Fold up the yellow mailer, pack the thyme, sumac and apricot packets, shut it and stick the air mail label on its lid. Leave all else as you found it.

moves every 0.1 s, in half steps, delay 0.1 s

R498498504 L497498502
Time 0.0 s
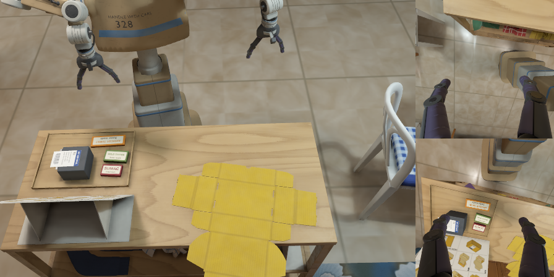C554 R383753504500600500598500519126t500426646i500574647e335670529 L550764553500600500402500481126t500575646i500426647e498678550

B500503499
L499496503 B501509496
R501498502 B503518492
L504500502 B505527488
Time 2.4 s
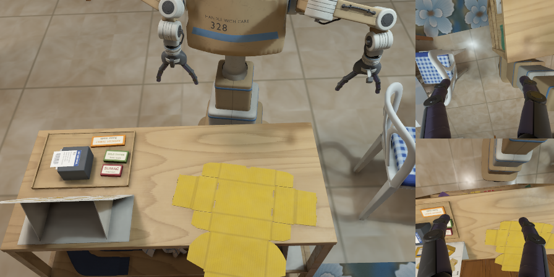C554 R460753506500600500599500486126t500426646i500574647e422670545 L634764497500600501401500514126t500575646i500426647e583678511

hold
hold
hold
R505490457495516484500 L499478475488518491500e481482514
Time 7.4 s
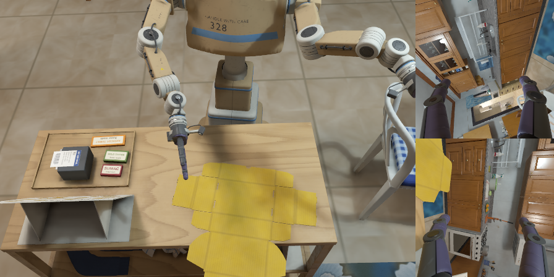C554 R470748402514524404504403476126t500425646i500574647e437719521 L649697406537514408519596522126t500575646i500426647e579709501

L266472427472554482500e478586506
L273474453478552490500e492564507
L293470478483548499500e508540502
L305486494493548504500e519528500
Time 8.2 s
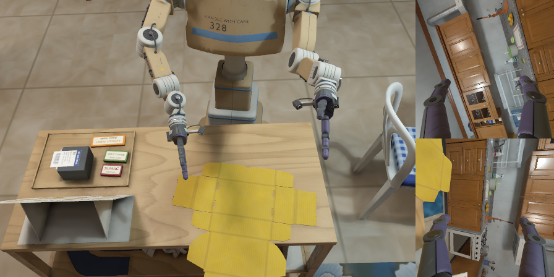C554 R470748402514524404504403476126t500425646i500574647e437719521 L553696389469498405525596490126t500575646i500426647e577734503

L442550509520510506500e539482491
L481536500518500506500e539470491
L501536495515496505500e534468491
L513544494515492505500e533472492
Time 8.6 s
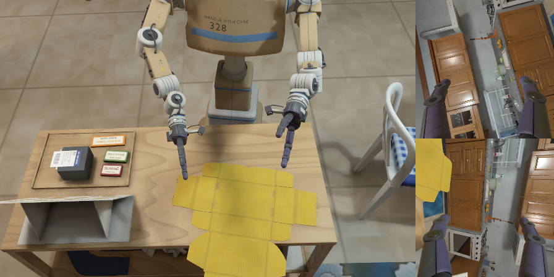C554 R470748402514524404504403476126t500425646i500574647e437719521 L541709390464511407520598503126t500575646i500426647e585731502

L525550492516488507500e532474495
L536552490516486507500e524478497
L543552490513486506500e521480496
L547552493513486506500e521482499
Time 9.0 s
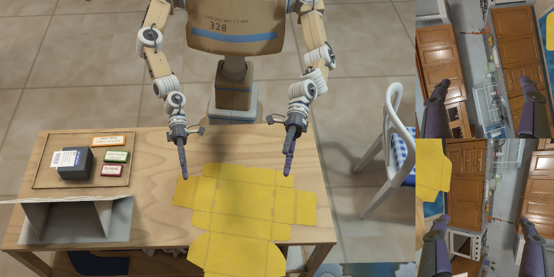C554 R470748402514524404504403476126t500425646i500574647e437719521 L547722387472520406514598516126t500575646i500426647e593728501

L551544495513486506500e516482500
L551540495510486505500e512484500
L547534497508486505500e510488501
L539528499507488503500e505490501
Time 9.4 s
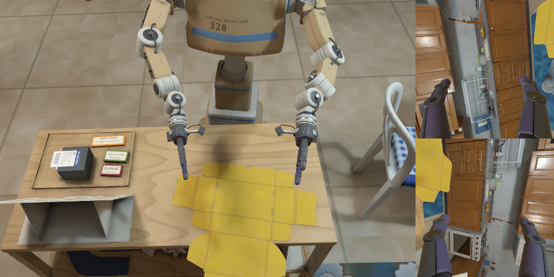C554 R470748402514524404504403476126t500425646i500574647e437719521 L558732384481526405508596525126t500575646i500426647e598726501

L536522502505490501500e503492501
L527514502504492502500e497492499
L516508504
L506502506
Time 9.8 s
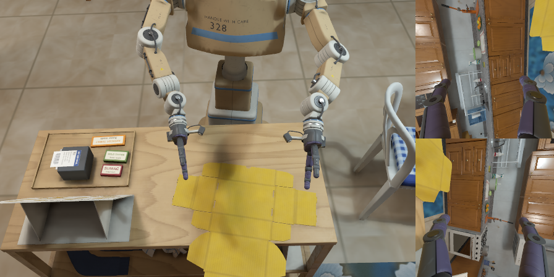C554 R470748402514524404504403476126t500425646i500574647e437719521 L565737383487529405504596529126t500575646i500426647e600725501

hold
L499496505
hold
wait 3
L499494510
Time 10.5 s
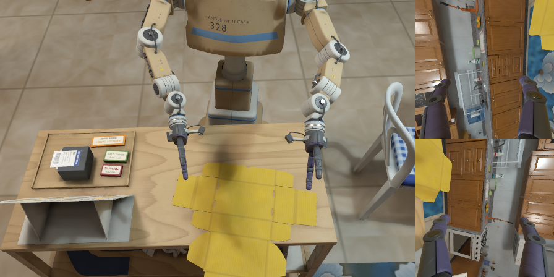C554 R470748402514524404504403476126t500425646i500574647e437719521 L566738383487529405504596529126t500575646i500426647e601725501

L498492513
hold
hold
hold
hold
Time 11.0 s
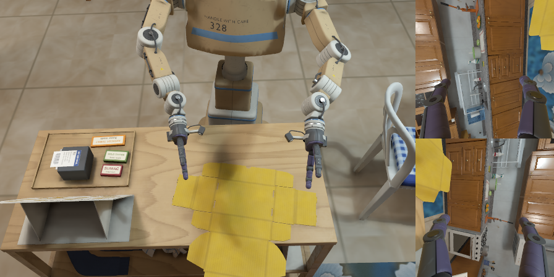C554 R470748402514524404504403476126t500425646i500574647e437719521 L566737384487529405504596529126t500575646i500426647e602725502

R500500507 L499500505
R500508507e507534500 L499508505e485516498
R499520505e504556500 L499520505e483534499
R496532505e507562500 L499532505e485544498
R498538504e509564499 L499538505e485548498
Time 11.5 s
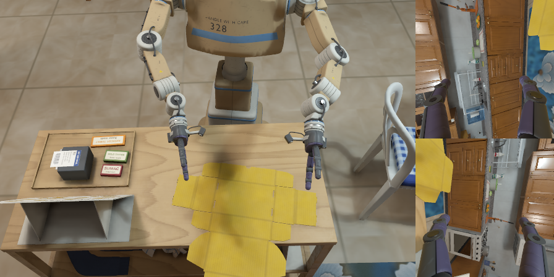C554 R471751402514525404504403476126t500425646i500574647e437724521 L566740384487529405504596529126t500575646i500426647e601729502

R499542505e510564501 L499542505e485552498
R500542507e509560499 L499540505e485550498
R499534505e509554499 L499534505e486544497
R499534505e511552498 L499534505e488542496
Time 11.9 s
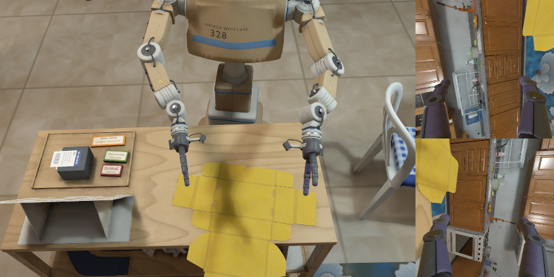C554 R470762402514525404504403476126t500425646i500574647e436741522 L566751384487529405504596529126t500575646i500426647e600744502

R499538505e511552498 L500536504e489542497
R499538505e511554498 L500540504e487544498
R499530505e511546498 L499532505e489538497
R499532505e511542498 L499530505e489536497
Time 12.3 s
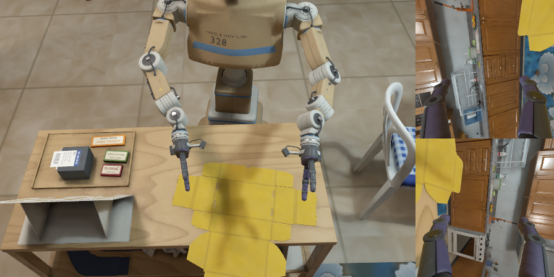C554 R470770402514525404504403476126t500425646i500574647e436749522 L566759384487529405504596529126t500575646i500426647e599752502

R499528505e510538497 L499526505e488532496
R499530505e510542497 L499532505e489534497
R499528505e508540498 L500528504e491532496
R500530504e510542497 L500530504e491534496
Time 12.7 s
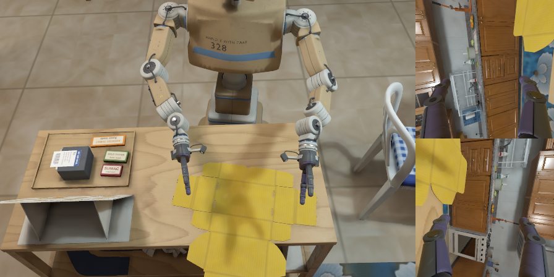C554 R470777402514525404504403476126t500425646i500574647e436759522 L566766384487529405504596529126t500575646i500426647e599760502

R500530504e510542497 L499530505e490536495
R499534505e508544498 L499534505e489540497
R498532504e508544498 L500532504e489538497
R498534504e510546497 L500532504e490538495
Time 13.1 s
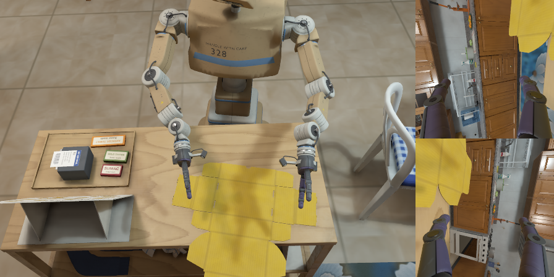C554 R470786402514525404504403476126t500425646i500574647e436771522 L566775384487529405504596529126t500575646i500426647e598772502

R499534505e508548498 L499534505e490540495
R499530505e508546498 L499532505e490540495
R500528504e508544498 L498528504e490536495
R500534504e510548497 L499532503e488540496
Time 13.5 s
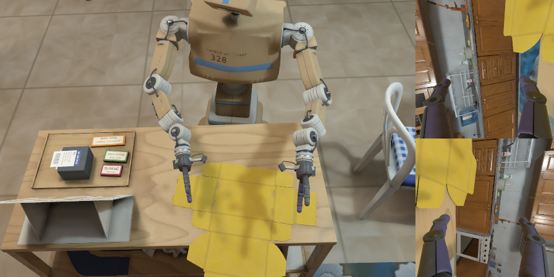C554 R470794402514525404504403476126t500425646i500574647e436782522 L566783384487529405504596529126t500575646i500426647e598782501

R498532504e510550497 L500532504e488542496
R499524505e510548497 L499526505e490540495
R500516504e510540497 L499516505e488532496
R500506504e512524497 Le488516496
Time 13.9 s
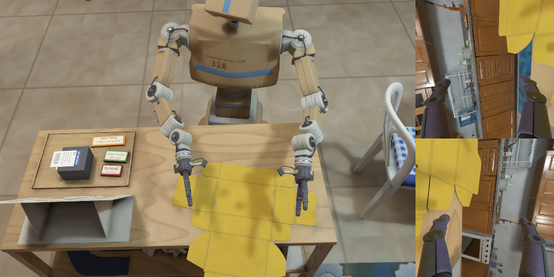C554 R470800402514525404504403476126t500425646i500574647e436791522 L566789384487529405504596529126t500575646i500426647e597790501

Re511506498
hold
hold
hold
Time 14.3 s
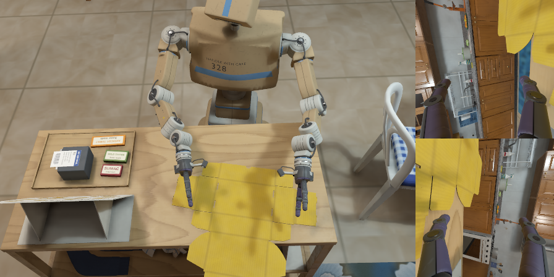C554 R471801402514524404504403476126t500425646i500574647e437794522 L566790384487529405504596529126t500575646i500426647e596792501

R496508500 L498518501
R492516498 L499540498
R492520495 L498548497500498500500
R493520497 L498544497
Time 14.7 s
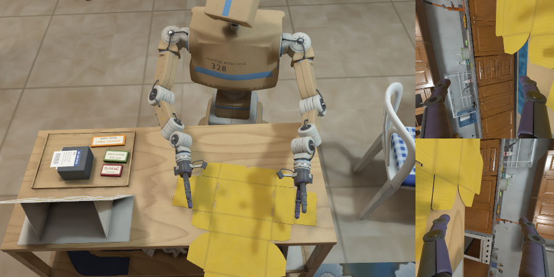C554 R470804401514525404504403476126t500425646i500574647e438794522 L566796383487529405504596529126t500575646i500426647e596795501

R495520499 L499546498
R497522502 L500546500
R498522504 L498546501
R498520504 L498542501
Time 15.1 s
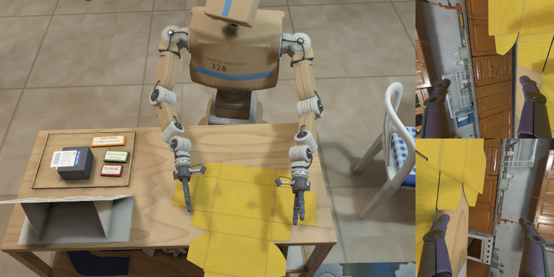C554 R469809400514525404504403476126t500425646i500574647e440796522 L566807382488529405504596529126t500575646i500426647e594798502

L499524503
R498506504
R499504503t500494498
Lt500504499
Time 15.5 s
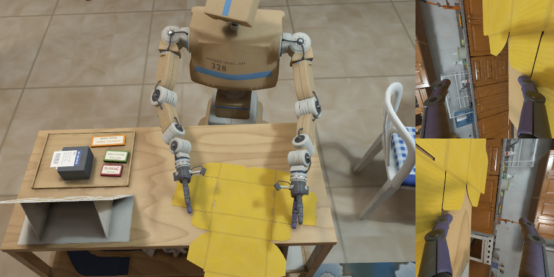C554 R469811400514524404503403476126t500430648i500574647e440796522 L566811382488529405504596529126t500571647i500426647e593798503

R500502507t500492497 L500502507500502500500t500505498
R508502525505490501500t500491496 L495500534504512500500
R516500549511478503500t500490496 L492498563511526498500t500507497
R517500562518468506500t500488495 L495498580516536495500t500508497
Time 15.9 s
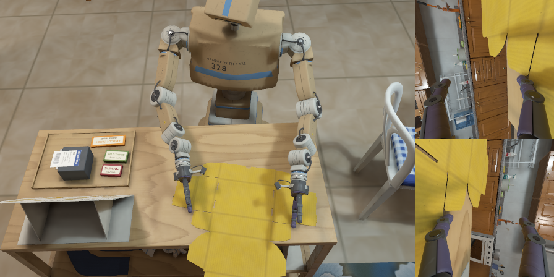C554 R470811403519527405505404474126t500431648i500574647e435798524 L565811386482531407506595531126t500570648i500426647e599803505

R516502565523460507500 L493500581516542492500t500508497
R512506563524458509500t500488495 L495502576518544491500t500508497
R512508563523456512500 L491504578518548491500
R511508564521458511500t500488495 L492504580517546490500t500508496
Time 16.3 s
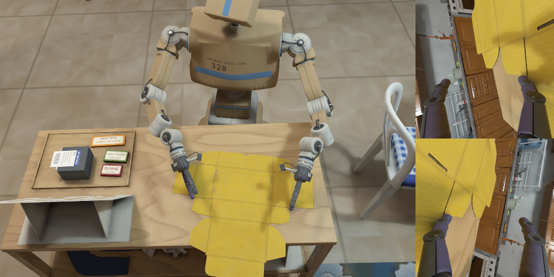C554 R474811416542541419520409464126t500429647i500574647e426793524 L563811403458543420521590537126t500573647i500426647e610802508

R511510564518460510500t500487495 L492506580515544491500
R511510564515462510500t500487494 L493506577514542492500t500509496
R510510566512464509500t500486494 L494504579511542491500e528464497
R508510568509464506500t500485493 L493504581508542493500t500510496e537468503
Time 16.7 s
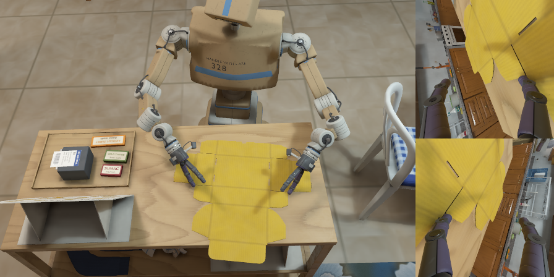C554 R477812427557551436535414463126t500429648i500574647e423787524 L561812417441552438536586537126t500572647i500426647e614798507

R508508568507466503500t500485493 L496504582505538497500e541476510
R507508569505468501500 L499504583503534498500e540486516
R505508570504472502500t500485492 L500504582503532498500t500510496e541488522
R503510571503478501500t500485493e468504517 L500506582502524499500e549494527
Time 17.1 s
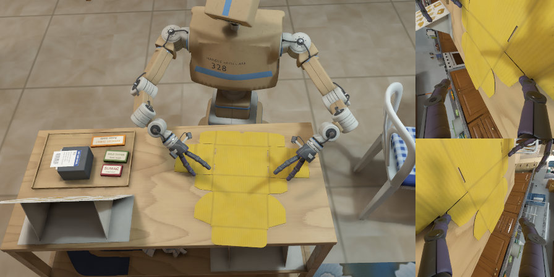C554 R479812442570555454547417471126t500427647i500574647e418785525 L560812436427555459549583526126t500574646i500426647e626793511

R502510569503482498500t500486493e464508522 L500506582503518501500e550500535
R500510570504484500500e463510525 L501506586503514501500t500509495e551500542
R503512571504486500500e464514526 L501506586503510501500e554496547
R502510569503490498500 L501506583e551496549
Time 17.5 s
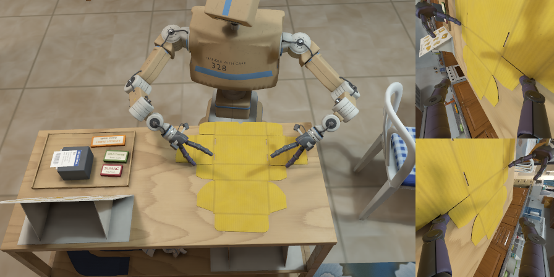C554 R480811454574556462551417477126t500425646i500574647e412786529 L560812450424555467552583520126t500574646i500426647e635793518

R502510569503492498500e468520531 L501506583503502501500t500509496e546500552
R502512569503492498500e466514532 L501506583503498501500e542500554
R503506566503494498500 L503500578
R495478543503492493500 L507472550500504504500
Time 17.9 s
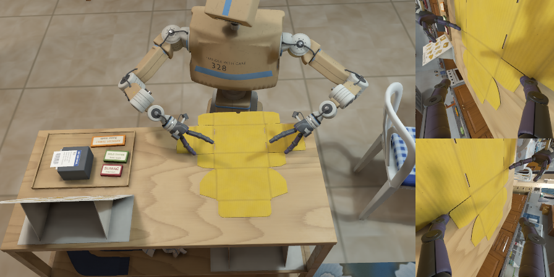C554 R481811468576556467552417480126t500425645i500574647e404789536 L561812467424556468552583520126t500575646i500426647e646791530

R489450513501492490500t500489495 L509446515500508507500
R491454501500494493500t500496498 L507454500t500498501
Rt500508505 L501480502500502504500t500493503
Rt500511506 Lt500492504
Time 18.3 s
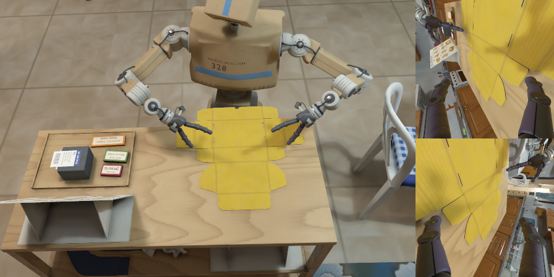C554 R480805472580553471550415482126t500413640i500574647e401787537 L563805473421554470550584519126t500582642i500426647e649788533

Rt500510505
hold
hold
R498498501t500501500 L500498500
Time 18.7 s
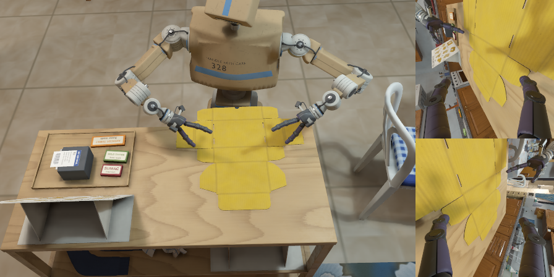C554 R480804473580553472550415482126t500425646i500574647e401786537 L562804473420553470549585519126t500574646i500426647e649788533

R497498502 L502500499
L500500500
hold
hold
hold
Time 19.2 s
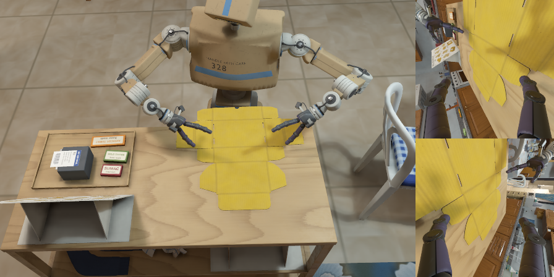C554 R479804473580553472550415482126t500426646i500574647e401786537 L563805473420553470549585519126t500574646i500426647e649788533

B494499503
B482497509
B473494514
B473494514
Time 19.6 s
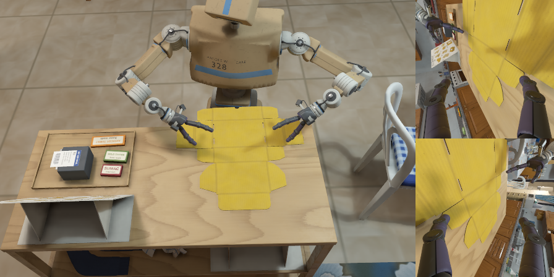C554 R482804478581553474550415483126t500426646i500574647e402786542 L565805481421553468549585520126t500574646i500426647e650788544

B482496509
hold
hold
hold
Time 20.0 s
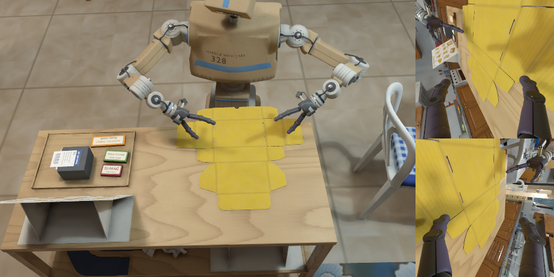C554 R483804482581553475550415484126t500426646i500574647e403786544 L566805486422553467548585521126t500574646i500426647e650788550

L500494507499500498500
hold
hold
hold
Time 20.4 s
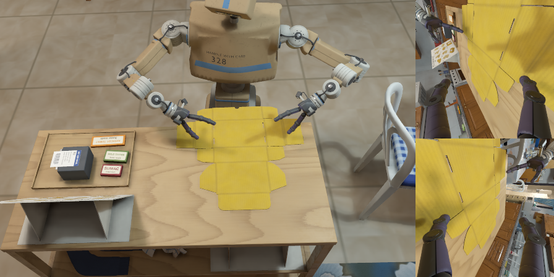C554 R483804483581553475550415484126t500426646i500574647e402786544 L566805486422553467549585521126t500574646i500426647e650788550

hold
hold
R507504524518508491500t500507500i500493500e492504507 L507504489512494509500t500493500i500507500
R516512542537516484500t500512500i500488500e489518516 L512510474526488519500t500488500i500512500
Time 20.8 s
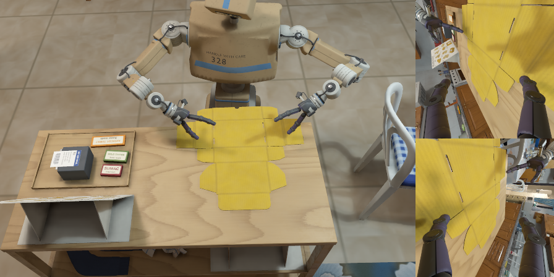C554 R484805484582552476548415478126t500427646i500572647e402787545 L567805484421552467546585525126t500573647i500428647e650788549

R519516547545518482500t500511500i500489500e492526517 L514512468531486521500i500511500
R520516549544518480500t500509500i500489500e494534518 L515512467531486521500t500491499i500511499
R519516551546518479500t500507500i500489500 L515512467531486521500t500494500i500511500
R518514550544518480500t500505500i500489500 L515512470530486522500t500494500i500511500
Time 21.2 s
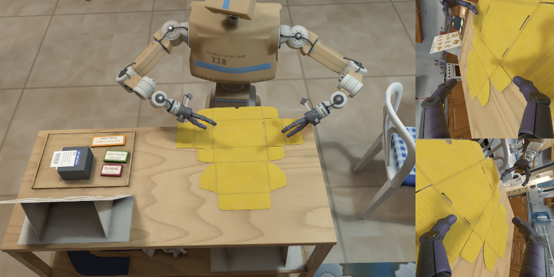C554 R488808493585549480533421448103t500440646i500559647e400792548 L570808478417547471531583546102t500560646i500441647e648791547

R520514549544518480500t500505500i500489500 L514512468530484522500t500494500i500512500
R520516549544516480500t500506500i500489500 L515512467531484521500t500493500i500512500
R520516549544516480500t500507500i500489500 L515510467531486521500t500493500i500512500
R520516549545516482500t500508500i500489500 L514512468529486520500t500492500i500511500
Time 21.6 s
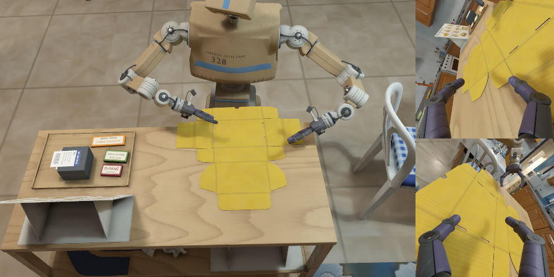C554 R493813505590541484511443418079t500448646i500544647e399803556 L574811469412539472509571570078t500551646i500457647e643794542

R523516554545516482500t500508500i500496500 L514512468529486520500t500492500i500505500
R524516555541514482500t500508500i500495500 L515512470531486521500t500492500i500504500
R528514553533510485500t500508500 L513510471531484521500t500492500
R531514556528506488500t500508500 L514512468531484521500t500501500i500503500e484490477
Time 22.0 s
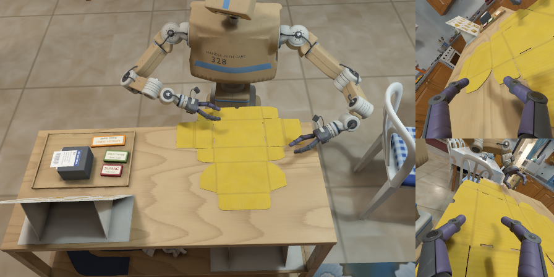C554 R499816516593534486496471404063t500458646i500537647e399811564 L577814462409531471491552585061t500541646i500463647e639794537

R533512555525502492500t500505499i500488498 L514512468531486521500t500495499i500513498
R532512553524500493500t500503500i500499500 L515512470529486520500t500496500i500501500
R533512555521500492500t500501500i500501500e521534520 L509516469530486522500t500491499i500509498
R532514553519502493500 L504518472530488522500t500498500i500494501e467482464
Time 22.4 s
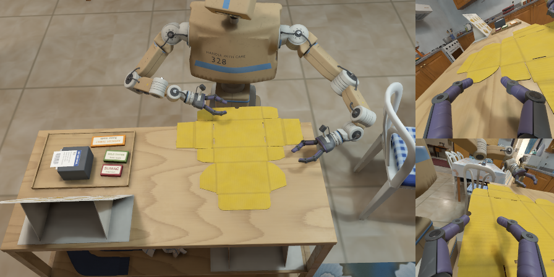C554 R507819528595530490493489401053t500464646i500533647e402818568 L580818454408523468475528593050t500536646i500469646e633791531

R528522546517502494500 L493524481525494522500
R523530538515500493500 L482530490517498520500
R511534522 L480520494508500514500
R502532508 L484506500
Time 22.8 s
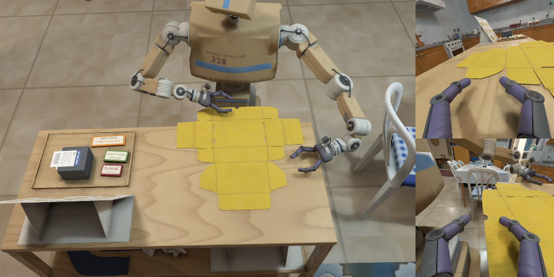C554 R512826535596527492492500400055t500464646i500535647e405824574 L578824451406514469470510595054t500536646i500465647e626790524

R498530501 L486498504500502500500
R500530500 L481500504
R498518501i500501500 L455498499499504498500
R498506501 L428498497499510498500
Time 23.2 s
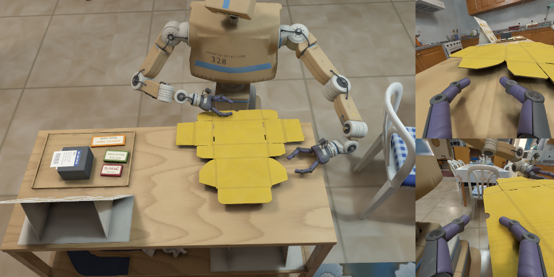C554 R512832535596527492492500400055t500464646i500535647e406825577 L572824451405514471472510596055t500536646i500465647e623790523

L415496495500512500500
L414494496500510500500
L415496498500510500500
R498492501 L423496497500508500500
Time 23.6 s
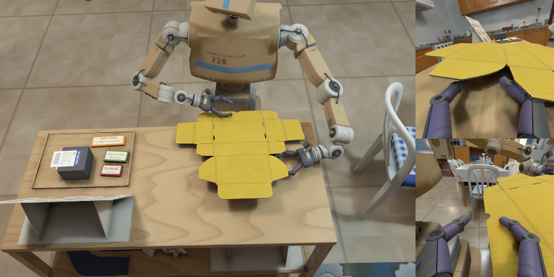C554 R512832535596527492492499400055t500464646i500535647e406825577 L556824449403514479480510597055t500536646i500465647e615790519

R500466493501506502500 L452494499493506500500
R503440482502512503500 L481496504487504501500
R508442463500520504500 L497496507485504502500
R508458444499528503500 L501494506487504501500
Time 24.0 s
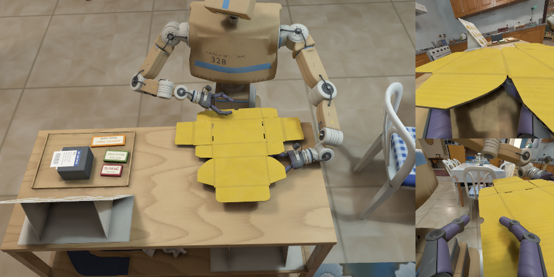C554 R513823530594530484483500401055t500464646i500536647e407823571 L547824449402512483485518597055t500536646i500465647e608790517

R508476432500532500500 L499494505487504501500
R509492429500534500500 L499494505486502504500
R509498427501536502500 L499494505486502504500
R508500432499534503500 L499494505487502501500
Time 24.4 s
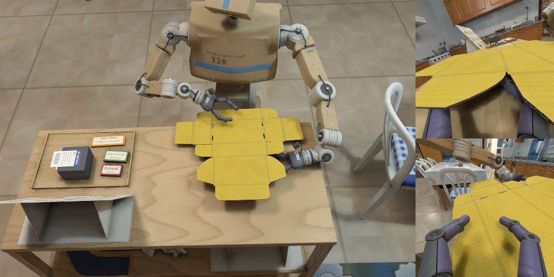C554 R514820516588531464463500407055t500464646i500536647e411824567 L547823449402508484487526596055t500536646i500465647e608791517

R506516459498522501500 L498496504491502501500
R500534488 Li500500499
R498542501
R499538503
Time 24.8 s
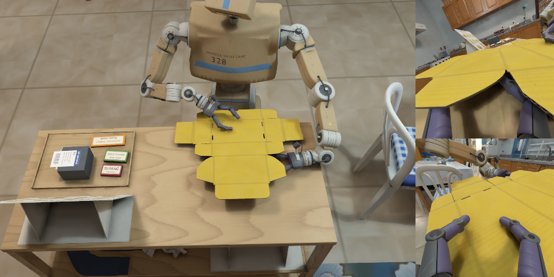C554 R515825508583531453451500413055t500464646i500536647e417829568 L547823449401507485488531594054t500536646i500465646e607791517

R499526503 Li500499500
R498520504
hold
Ri500499501
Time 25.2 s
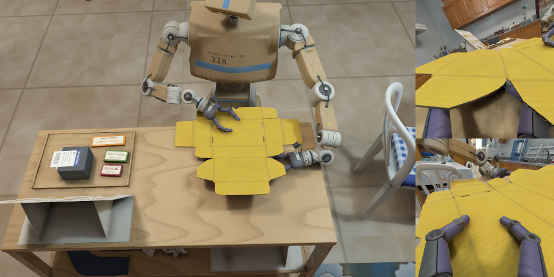C554 R515827507583529452451498413056t500464646i500536646e418831573 L547824449401507485488531594055t500536646i500465646e607791517

L499490505497502499500
L492470514477508497500
L486448523456514494500i500499501
L484440528447516494500
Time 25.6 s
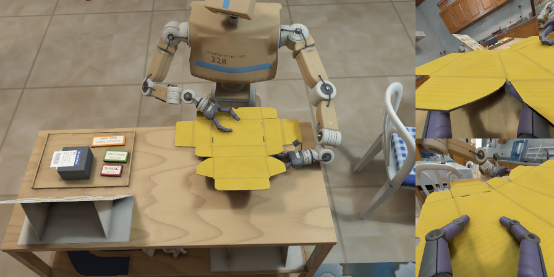C554 R515827507583529452451498413056t500463646i500536647e418831573 L546818451401506489494547588055t500536646i500464646e611790517

Rt500501499 L485442533446516495500t500500501
L487446541446516495500
L489450547446516495500
Rt500501500 L490454553447516494500
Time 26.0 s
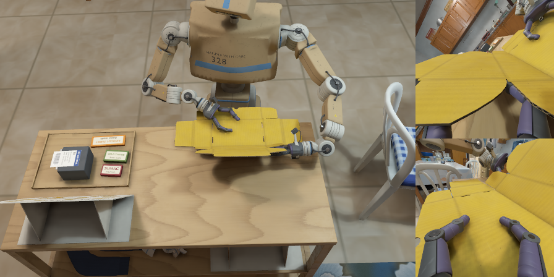C554 R515827507583529452451498413056t500463646i500536647e418831573 L544808459400507499505579560057t500537646i500464647e620786521

L490462557451516492500i500501500
Rt500502500 L492472563453516489500
Ri500499500 L493480565457516484500
L490492565460516477500
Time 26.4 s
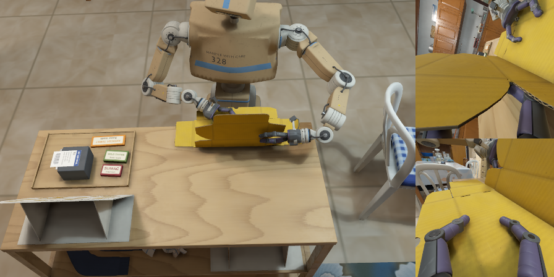C554 R515827508583529452451498413056t500464646i500536647e418831573 L543802472402516506517595527056t500537647i500464647e630783526

L487504559463514471500t500498499
L487514555467514469500t500499499
Rt500501501 L487518552469512465500
L488524549474510462500t500502500
